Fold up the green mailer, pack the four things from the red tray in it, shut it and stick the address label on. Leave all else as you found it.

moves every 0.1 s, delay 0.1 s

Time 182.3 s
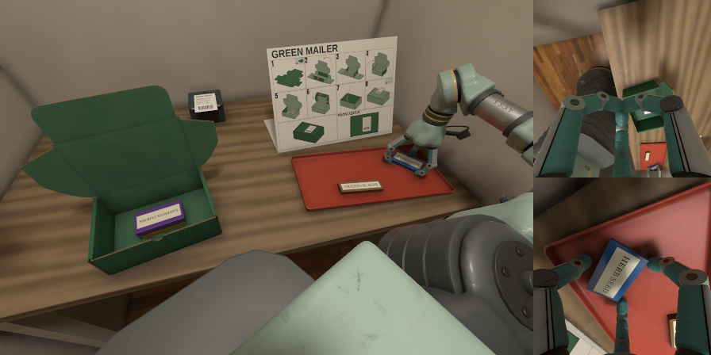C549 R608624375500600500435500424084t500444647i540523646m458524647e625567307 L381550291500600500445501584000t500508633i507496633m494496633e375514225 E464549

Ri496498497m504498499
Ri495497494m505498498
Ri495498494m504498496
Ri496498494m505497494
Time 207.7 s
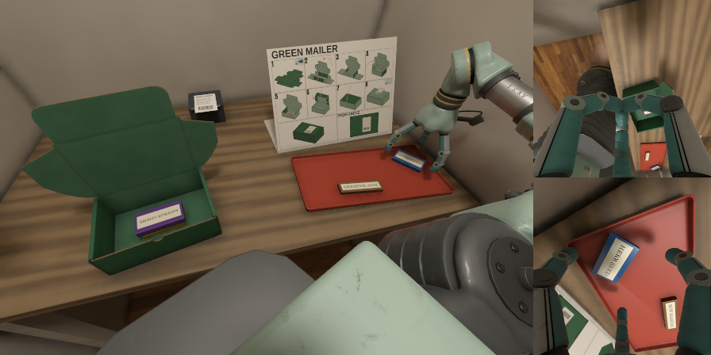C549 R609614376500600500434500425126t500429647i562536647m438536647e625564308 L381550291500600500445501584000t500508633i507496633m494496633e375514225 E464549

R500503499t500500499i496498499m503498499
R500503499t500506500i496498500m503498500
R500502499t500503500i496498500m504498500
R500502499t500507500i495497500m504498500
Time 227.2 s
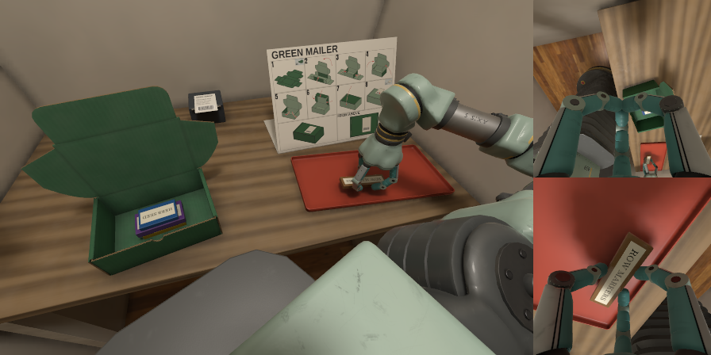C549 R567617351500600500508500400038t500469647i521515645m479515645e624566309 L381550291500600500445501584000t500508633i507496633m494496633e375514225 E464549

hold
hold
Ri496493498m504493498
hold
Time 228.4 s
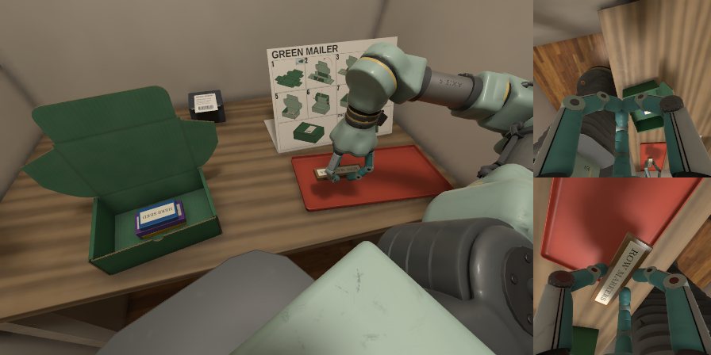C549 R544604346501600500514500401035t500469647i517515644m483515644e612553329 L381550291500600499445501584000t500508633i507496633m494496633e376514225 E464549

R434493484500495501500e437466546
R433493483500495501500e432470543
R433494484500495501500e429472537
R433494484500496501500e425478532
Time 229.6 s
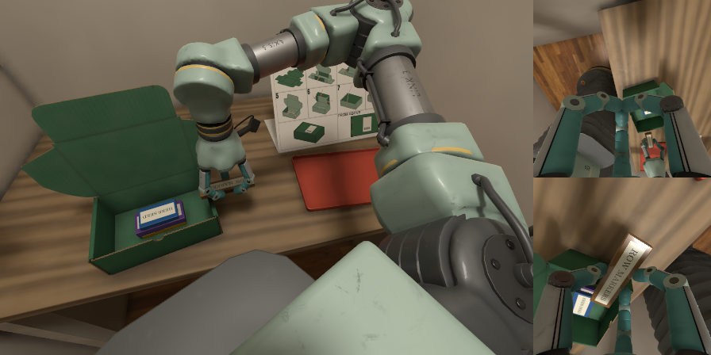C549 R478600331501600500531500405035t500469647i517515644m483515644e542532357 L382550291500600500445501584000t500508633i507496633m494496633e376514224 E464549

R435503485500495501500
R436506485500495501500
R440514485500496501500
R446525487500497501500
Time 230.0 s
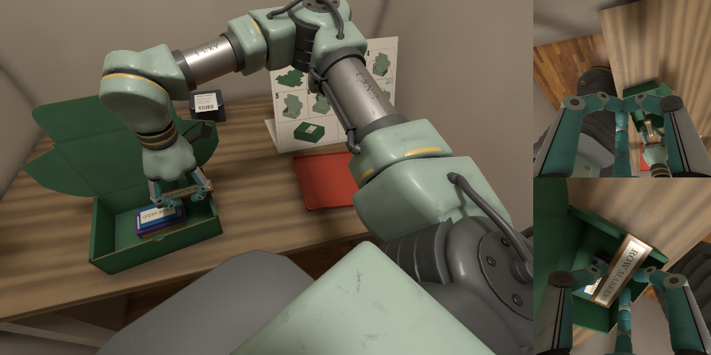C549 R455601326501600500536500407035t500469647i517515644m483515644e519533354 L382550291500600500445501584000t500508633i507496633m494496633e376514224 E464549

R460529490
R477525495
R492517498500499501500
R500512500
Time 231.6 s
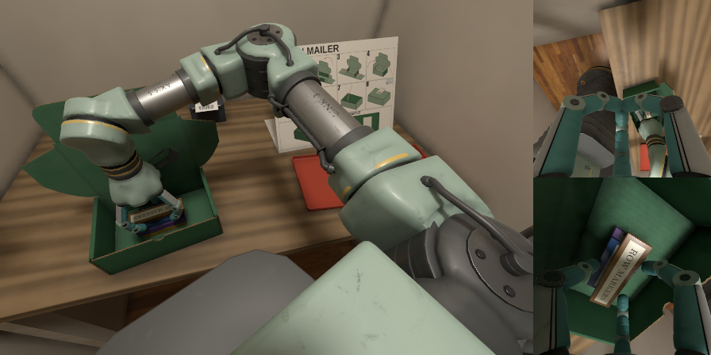C549 R439614322500600500540500408064t500458647i533520647m467520646e503542349 L382550291500600500445501584000t500508633i507496633m494496633e376514224 E464549

hold
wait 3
R501489499
R501471499
R501453500
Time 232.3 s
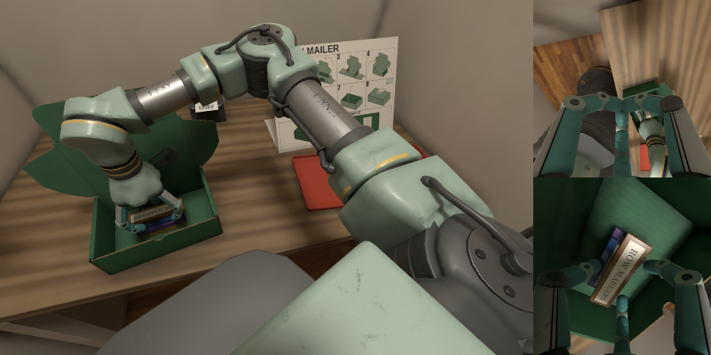C549 R439613322500600500540500408066t500459647i535521647m465520646e503541349 L382550291500600500445501584000t500508633i507496633m494496633e376514224 E464549

R502443500
R502451499
R502469499
hold
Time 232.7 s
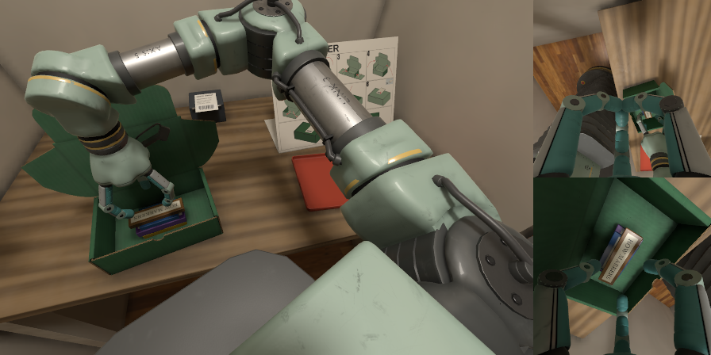C549 R439597322500600501539501408066t500459647i535521647m465520646e505531348 L382550291500600500445501584000t500508633i507496633m494496633e376514224 E464549

hold
hold
hold
hold
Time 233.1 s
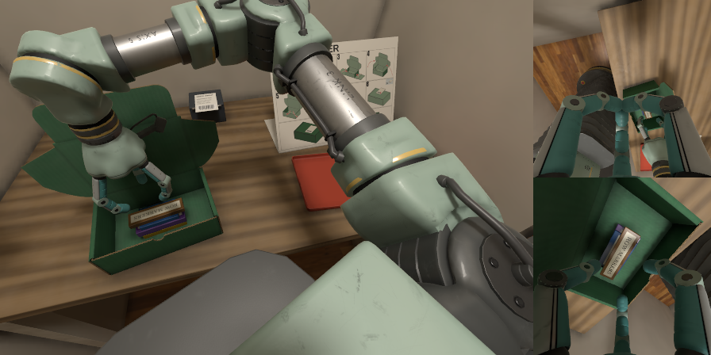C549 R440594322500600500540500408066t500459647i535521647m465520646e505529347 L382550291500600500445501584000t500508633i507496633m494496633e376514224 E464549

hold
R502499500
R503499500
hold
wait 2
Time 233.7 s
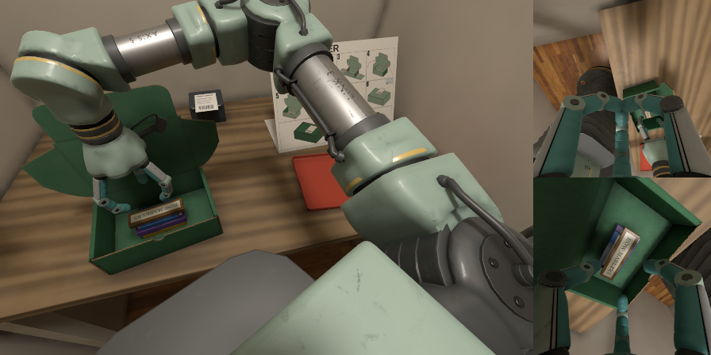C549 R440594322500600500540500408066t500459647i535521647m465520646e505529347 L382550291500600500445501584000t500508633i507496633m494496633e376514224 E464549

R511489499499498501500t500496500i504502500m496502500 L509497508500506500500
R521480499498495501500 L516496517501513499500
R531473500498493502500t500489500i510506500m489506500 L523494524501518499500
R536474502497492502500t500497500i503502500m497502500 L525494526501519499500
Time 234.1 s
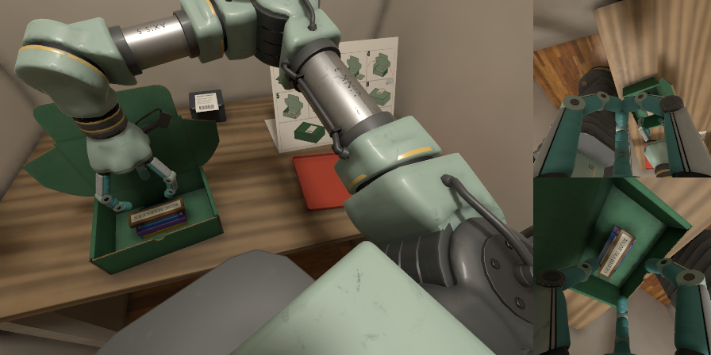C549 R444591322499600499542500409073t500455647i538522647m462522646e508528348 L385549294501600500452501588000t500508633i507496633m494496633e378513227 E464549

R537475504497491502500t500491500i508504500m492505500 L525494526501519499500
R537476506497491502500t500496500i504502500m496502500 L524494525501519499500
R536475508498491502500t500489500i510505500m490505500 L523494525501519499500
R535475510498491502500t500497500i504502500m496502500 L523494525501519499500
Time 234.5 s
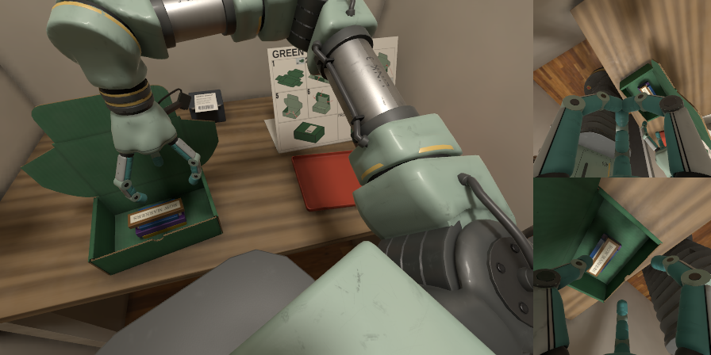C549 R455582324497600496551498414090t500446647i546527647m454526647e521523351 L392548303502600500473500596000t500508633i507496633m494496633e381511235 E464549

R533475513498491502500t500492500i508504500m492505500 L523494525502519499500
R533476516497491502500t500497500i503502500m497502500 L523495525502520499500
R531476519497491502500t500492500i507504500m493504500 L523495525502519499500
R529476522498491502500t500497500i502502500m498501500 L523495525501519499500
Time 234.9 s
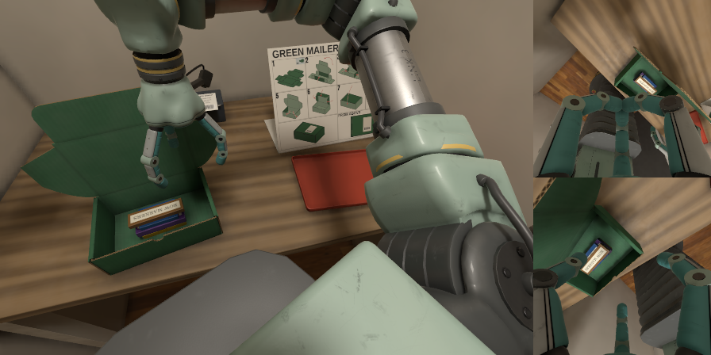C549 R466574328495600493560498420106t500439647i553530647m447530647e535520353 L399546311504600501496499600000t500508633i507496633m494496633e386509243 E464549

R525476525498492502500t500493500i506504500m494504500 L523495525502519499500
R522477528498492502500t500498500i502501500m498501500 L523495525502519499500
R518478531498492503500t500494500i505503500m495503500 L523495525502519500500
R514480534498491503500t500496499 L523496525502519500500
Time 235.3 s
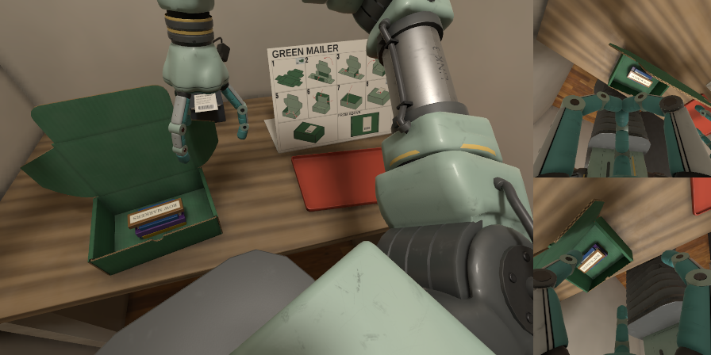C549 R474567337493599489568497427117t500433647i558533647m442533647e546519352 L407545320505600502518497598000t500508633i507496633m494496633e393508252 E464549

R509482537499491503500 L523496525502520500500
R505484538499491502500 L523496525502520499500
R501486539499492502500 L522497524502519499500
R498488539499492503500 L522499524502519499500
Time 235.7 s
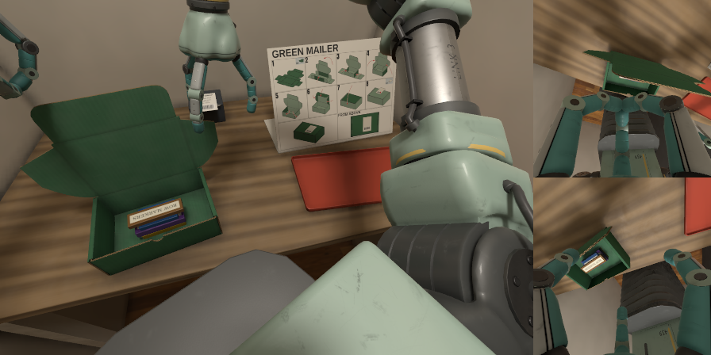C549 R477561350491599486575498434125t500429646i561535647m439535647e551517351 L415544329506600502540495592000t500508633i507496633m494496633e401507260 E464549

R496490540499492503500 L522503524502518499500
R495490537499492503500 L521507522502516500500
R496493526 L515507515502511500500
R498495513500497501500
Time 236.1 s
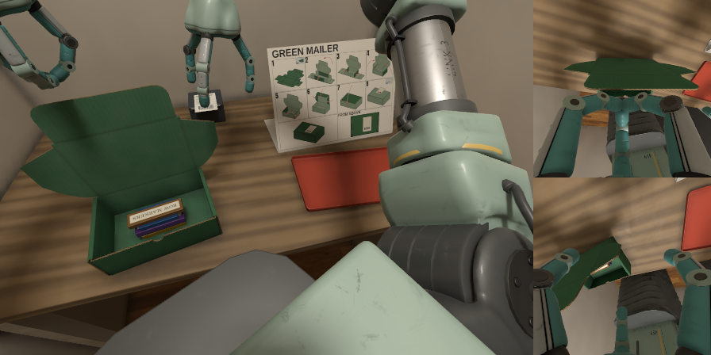C549 R476558363489598483581499441125t500429646i561535647m439535647e548516350 L422545338507600503557494582000t500508633i507496633m494496633e410507268 E464549

hold
hold
hold
hold
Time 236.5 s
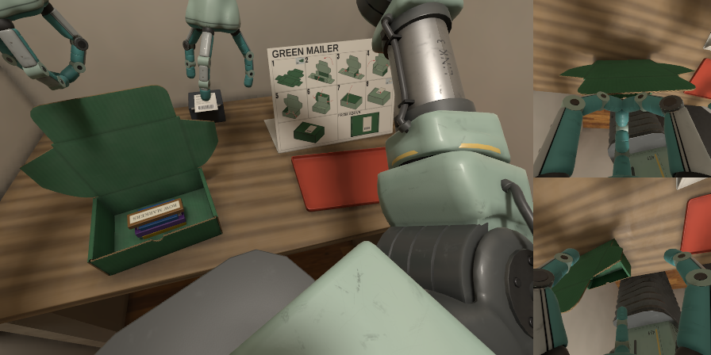C549 R476557365488598483582500443125t500429646i561535647m439535647e547515350 L423546339508600503560493580000t500508633i507496633m494496633e411508270 E464549

hold
hold
R498499497
R498499497
hold
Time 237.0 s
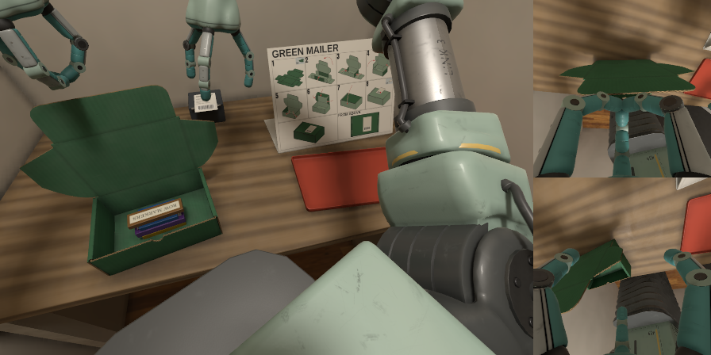C549 R476557365488598483582500442125t500429646i561535647m439535647e547515350 L423546339508600503560493580000t500508633i507496633m494496633e411508270 E464549

hold
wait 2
Rt500499501i502501500m498501500
Rt500495501i505503500m495503500
Rt500492501i508504500m492505500
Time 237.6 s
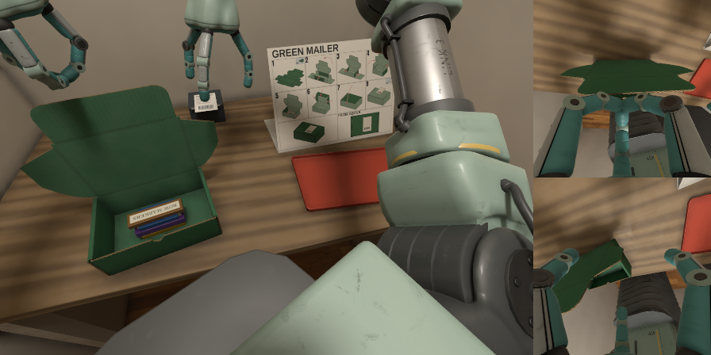C549 R475558365488598483582500443127t500428647i562536647m438536647e547516350 L423546339508600503560493580000t500508633i507496633m494496633e411508270 E464549

Rt500492500i508504500m492505500
Rt500494499i505503499
hold
hold
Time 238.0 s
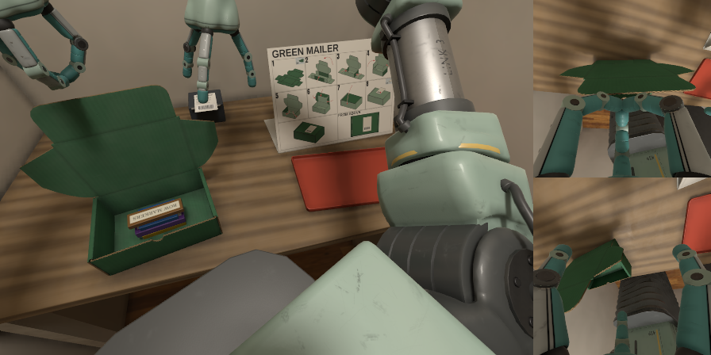C549 R475558365488598483582500443142t500419647i571541647m429541647e547516350 L423546339508600503560493580000t500508633i507496633m494496633e411508270 E464549

hold
L498507499
L497514500
L496519500500500499500
L497518498
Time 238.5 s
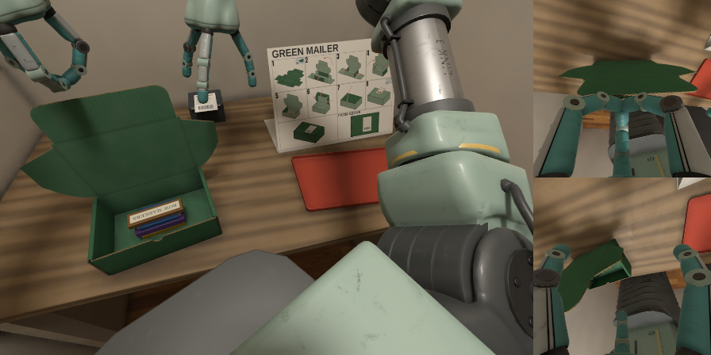C549 R475557365488598483582500443142t500418646i571541646m429541647e546516350 L423548339507600503560493580000t500508633i507496633m494496633e410509270 E464549

L500513494
L503508490
L505504486
L506505484
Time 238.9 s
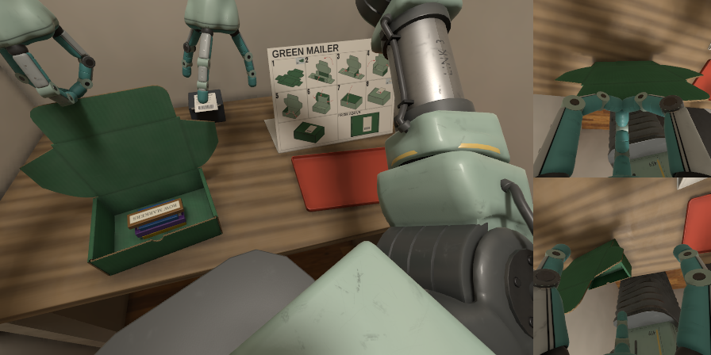C549 R475558365488598483582500443142t500418646i571541646m429541647e547516350 L422552339508600503560492580000t500508633i507496633m494496633e406512269 E464549

L507508481e482509492
L509511478
L509516476i495502498
L510522476i496502499
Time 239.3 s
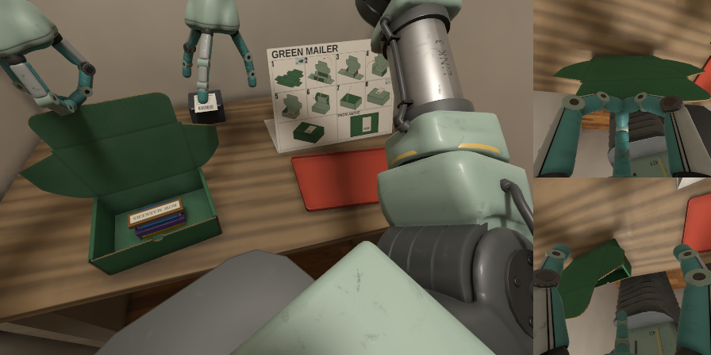C549 R475558365488598483582500443142t500418646i571541646m429541647e546516351 L425553333508600504560492580000t500507632i507497632m494496632e401513266 E464549

L508530481t500498500
L505539487i497501500m504502499
L502545493t500496498i494503497m507504496
L501545495t500496498i495503497m507504496
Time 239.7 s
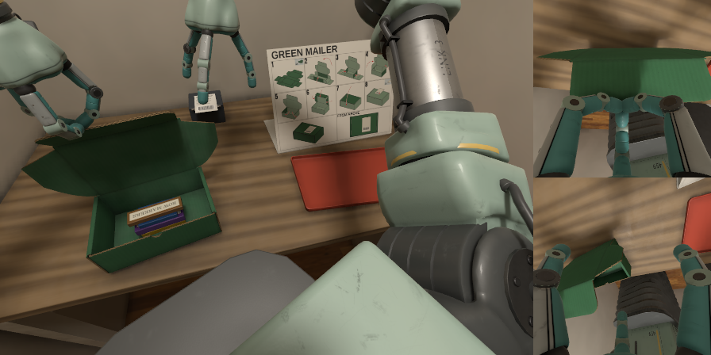C549 R475558366488598483582500443142t500418646i571541646m429541647e546516351 L427560327508600504560492580000t500507632i506496631m493496633e394518263 E464549

L500545498i494504497
L499542500t500495497m508504495
L499530501t500494497i493504496m509505494
hold
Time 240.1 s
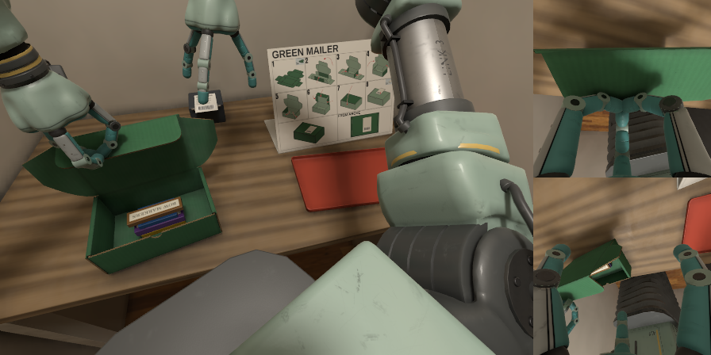C549 R475558365488598483582500443142t500418646i571541646m429541647e547516351 L428575326508600503560492580000t500507632i506496632m494496633e390528263 E464549

L500502499t500497498i495503497m506503496
L500494498t500501499i500500499m501501498
L501489497t500507500i506497500m494497499
L501487496t500504500i504498500m497498499
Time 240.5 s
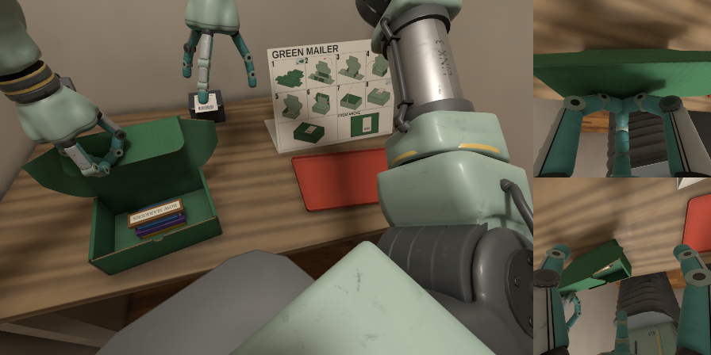C549 R475558365488598483582500443142t500418646i571541646m429541647e547516351 L428578326508600503560492580000t500508633i506496632m494496633e389530263 E464549

L501487496t500506500i508495501m494496500
L500485497i508496502
L498476500t500503500i508496502
L497467504i506497502
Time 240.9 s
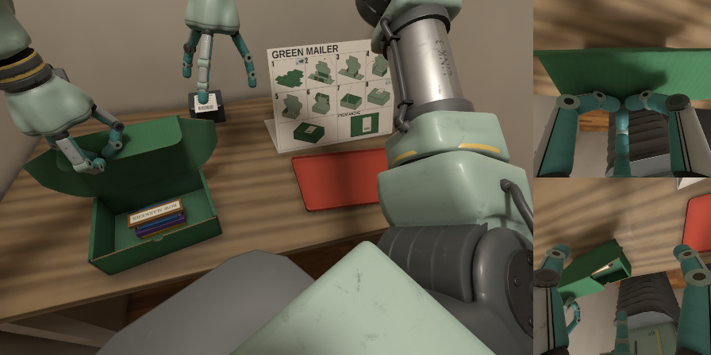C549 R475558365488598483582500443142t500418646i571541646m429541647e547516351 L428574325508600503560492580012t500514632i511493631m488493632e390527262 E464549

L498471504i505498502
L499483502
Li499501500
Li497501500
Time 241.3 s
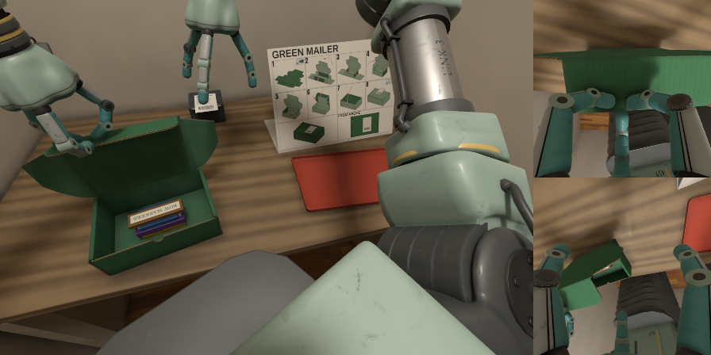C549 R475558365488598483582500443142t500418646i571541646m429541647e547516351 L428565327508600503560492580018t500515632i517490633m486492633e393521262 E464549

Li497502500
Li497501500
R499499498t500506500i495497500m504497499 L500496498t500509500i507496500m492495500
R496498497 L500492499t500511500i511493499m489493499
R493498496t500505500i495497500m503498499 L499488499t500507500i507496500m493496500
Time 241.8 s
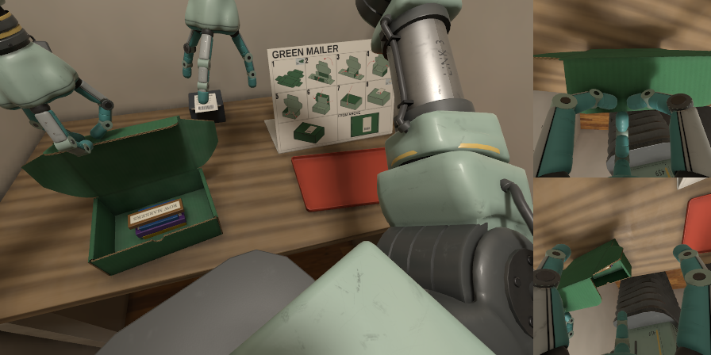C549 R475558365488598483582500443142t500419646i570540646m430540647e547516351 L427565327508600503560492580019t500518633i515491633m485491633e393521262 E464549

R491498495t500504500i496497500m504498500 L498488500500498499500t500507500i506496500m494497500
R491498495i496497500m505497500 L497489500500497499500t500506500i504498500m496498500
R491498495t500503500 L496491501499496499500t500506500i505497500m495497500
R491498496t500503500 L495492501499496499500t500504501i504497502m496498502
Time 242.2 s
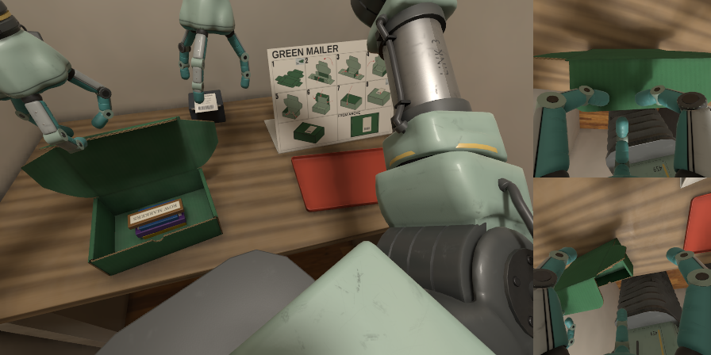C549 R473558364488598483582500443131t500426646i563536647m436537647e544516350 L427562327509600503558492581041t500529633i524486633m475486632e394518262 E464549

R491498496t500501501i496498501m504498501 L495493501499495499500t500504504i505497504m495497504
R491497496t500508502i487493502m513493502 L495493501499495499500t500505505i506497506m494497506
R491497495t500501501i497499501m503498501 L495494502499495499500t500505505m496498505
R491498495t500499499i504502499m496502499 L494495502499496499500t500504504i505497506m495497506
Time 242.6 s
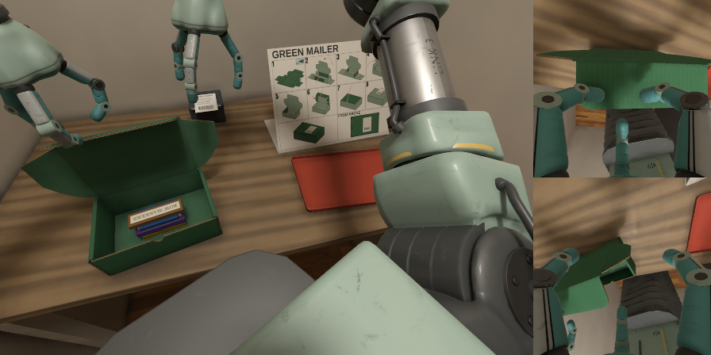C549 R470557364488598483582500443119t500430648i557533648m442533647e542515350 L425560328510599502554493584054t500534636i530482637m470482636e395517262 E464549

R492498495 L493496502499496498500t500505506
R492498496t500499499 L493496502499496498500t500505506i504498506m496497506
R491498495 L494496503499495498500t500504505
R491498495i501501500 L494496503499495499500t500503503i504498504m496498504
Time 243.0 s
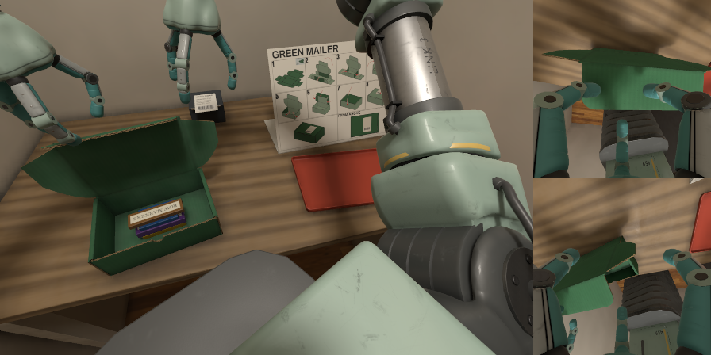C549 R467557362488598483582500443124t500429647i560535647m439535647e539515350 L423558329512599502550493587067t500541643i536479643m464479643e396517263 E464549

R491498495 L494496503499495499500t500504502
R492498496 L494497503499496499500t500506501i504497501m496498501
R491498496 L494497503499496499500i503498500
R491498496 L493498502499496499500t500506500i505497500m495497500
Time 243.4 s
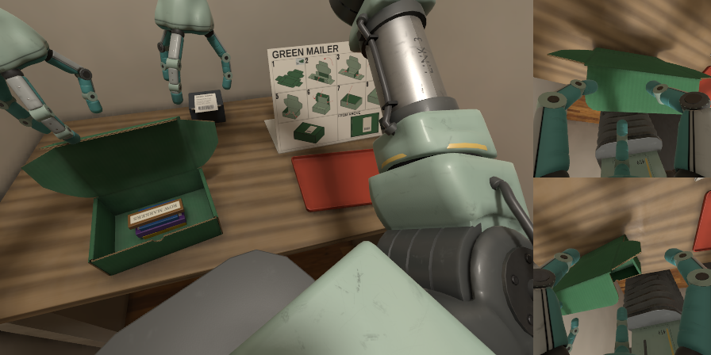C549 R464557362488598483582500443125t500429647i562535647m439535647e536515350 L421557331513599501544493589077t500546647i540477647m460477647e397516264 E464549

R491498495 L493497502499495499500
R492498495 L493498502499495499500t500505500i505497500m495497500
R491498495 L494498503499495499500t500504500
R491498496 L494498503499495499500t500505500i505497500m495497500
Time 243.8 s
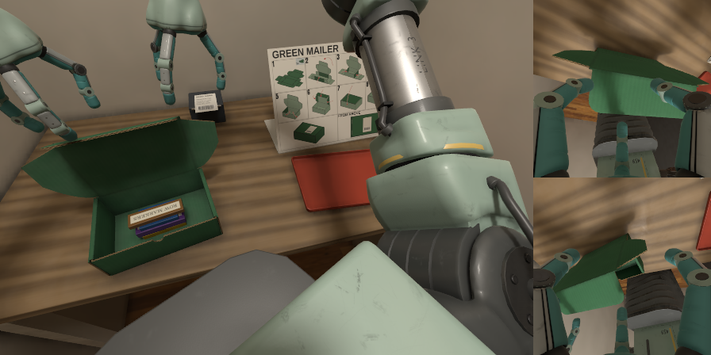C549 R461557361488598483582500442125t500429647i562535647m439535647e534514349 L419557332514599500540494592089t500552647i545474647m455474647e398516265 E464549

R491499496 L494498503499496499500
R492499496 L493498503499496499500t500505500i505497500m495497500
R492499495500500501500 L493498503499496499500
R492498495 L493499502499495499500t500506500i505497500m495497500
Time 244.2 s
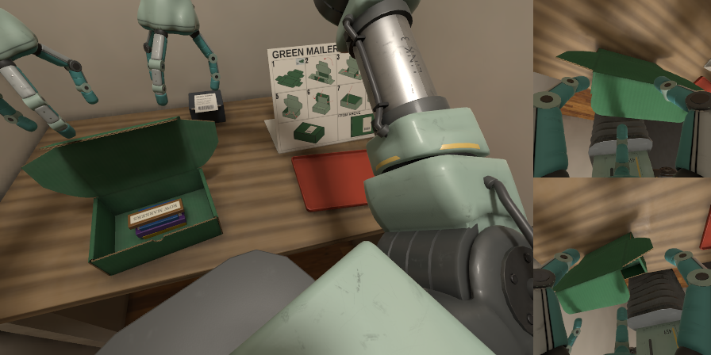C549 R458557360489598483582500443125t500429647i562535647m439535647e531514349 L417557334516599500535495594100t500557647i550471647m450471647e400516266 E464549

R491498496 L494499502499495499500
R491499496 L494499502499495499500t500506500i505497500m495497500
R491499496 L494499503499496499500
R492499496 L493500503499496499500t500505500i504498500m495497500
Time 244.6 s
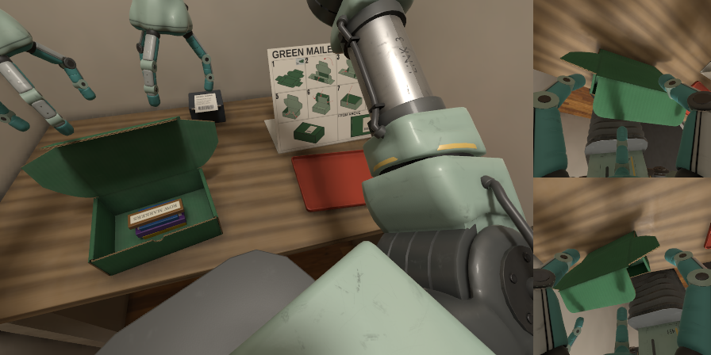C549 R455556359488598483582500443125t500429647i562535647m439535647e528514349 L414556335517599499529496595112t500564647i555468647m445468647e401516267 E464549

R492499496 L494500503498496499500
R492500496 L494500502498495499500t500504500i504498500m496498500
R492500495 L494500502498495499500
R492501495 L494501502499495499500
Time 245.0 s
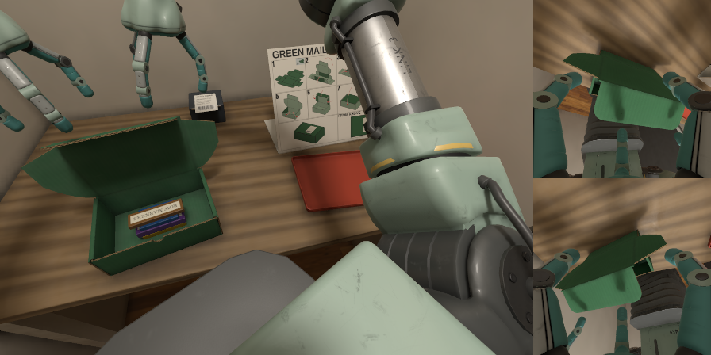C549 R452557358488598483582500443125t500429647i562535647m439535647e526514348 L412557337518598498525497597122t500569647i559466647m440465647e404517270 E464549

R492501495 L493502502499496499500
R492503496 L494502502499496499500
R493504496 L495503502499496499500
R494505497 L496505501499496499500
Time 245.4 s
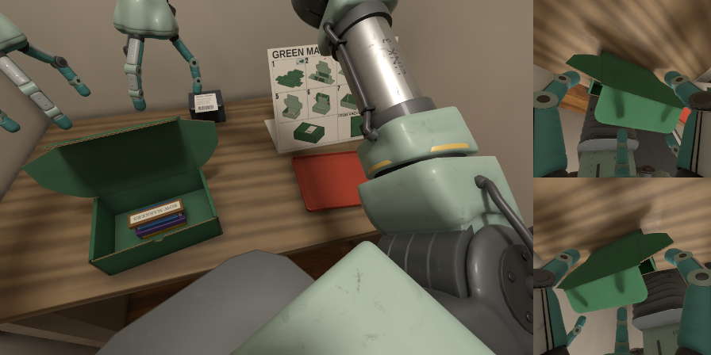C549 R449557357488598483582500443125t500429647i562535647m439535647e523515348 L410557339520598497519499598125t500571647i561465647m439465647e406518272 E464549

R496506497 L496508500499497499500
R498505498 L498508499
R499503498 L499505499500499500500
hold
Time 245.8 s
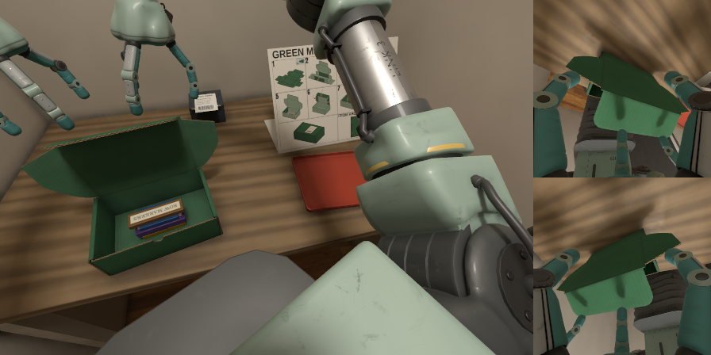C549 R447560356488598483582500443125t500429647i562535647m439535647e522516348 L408560340521598497516500599125t500571647i561465647m439465647e407520273 E464549

hold
hold
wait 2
L501500496
hold
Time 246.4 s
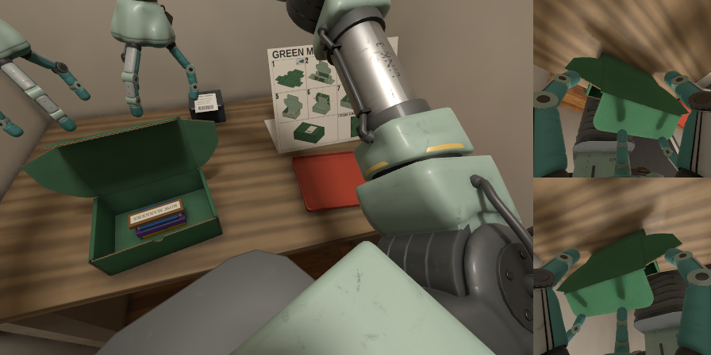C549 R447560356488598483582500443125t500429647i562535647m439535647e522516348 L408560340521598497515500599125t500571647i561465647m439465647e407520274 E464549

hold
hold
hold
R501509499499501501500t500498500i501501500m499501500 L501510498500499499500t500501500i501499500m499499500
R501519500m498501500 L502520498500499498500t500502500i502499500m498499500
